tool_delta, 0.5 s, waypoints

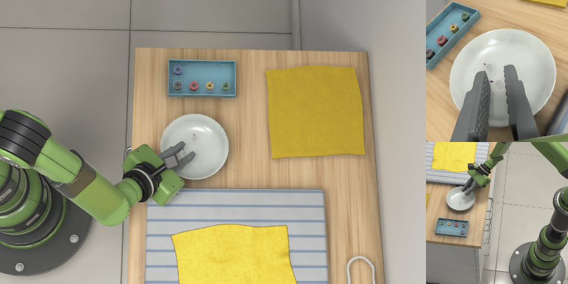R 19 1266 352, 59 55 59, 71 0 -70, 18. Camera 1313, 5 96 28, 100 -5 0

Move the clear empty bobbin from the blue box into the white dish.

R478500524500500500482
